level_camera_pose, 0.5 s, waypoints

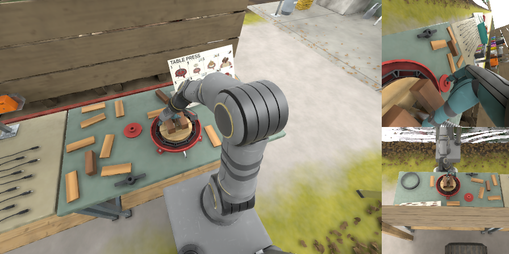R -99 553 419, 1 93 37, -93 14 -34, 60, tips 13 -11 103, 13 86 105, 5 37 63. Base. Camera 747, 0 82 57, 100 0 0
R475638355501593537407514466060t500500500i500500500m500500500 B500500500

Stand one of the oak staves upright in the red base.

R475626356506594533403513478042t500512501i500489501
